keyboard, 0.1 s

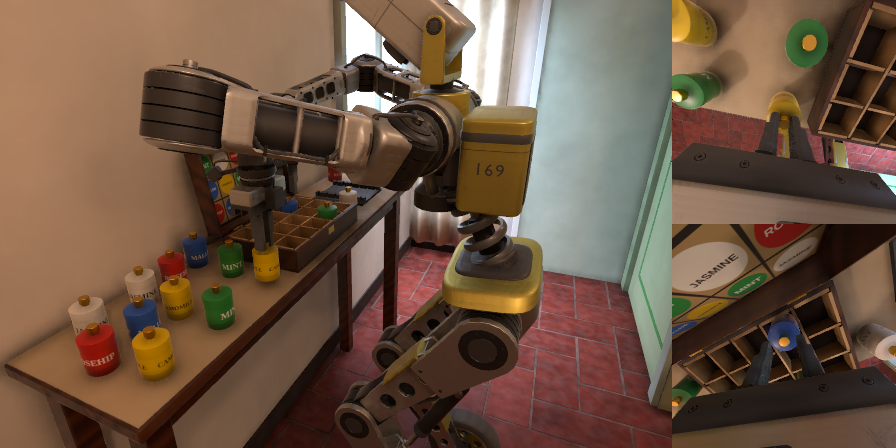R -137 336 1039, 0 100 0, 66 1 75, 34. L -150 344 742, 0 100 0, 44 0 90, 15. Base. Camera 436, -1 39 92, 100 3 0

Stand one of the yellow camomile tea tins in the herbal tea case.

R> d12 r11 w7 L> d5 r16 w9 x15
